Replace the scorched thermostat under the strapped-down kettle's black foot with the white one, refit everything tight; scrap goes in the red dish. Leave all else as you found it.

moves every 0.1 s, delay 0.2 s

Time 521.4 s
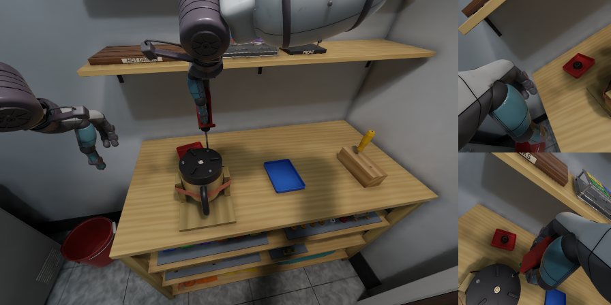C542 R481563367500600499484501599036t520530653i530585654m506587654e596480322 L412583344501600501519501402074t521489653i530395655m506395655e335538235 E490542

R499495499501489501500e510503497
R499495499500489501500t506540485e510503497
R500494499500489500500
R501496499500490500500
R501500499500491500500t501539486i500473491m500490496
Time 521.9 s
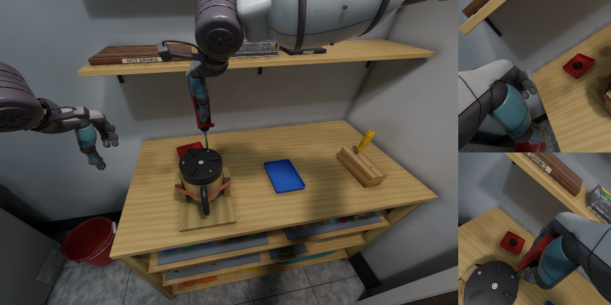C542 R481562367500600499462501592035t528530653i529586655m506584654e602484321 L412583344501600501519501402074t521489653i530395655m506395655e335538235 E490542

R501500501500494501500
R500499501
R500500500
Rt500539486
hold
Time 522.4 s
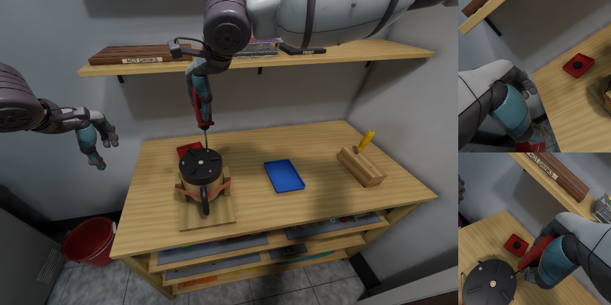C542 R481561367500600499452501588035t527530653i529586655m505584654e605486321 L412584344501600501519501402074t521489653i530395655m506395655e335538235 E490542

hold
Rt500539486m501489495
R500500499
hold
hold
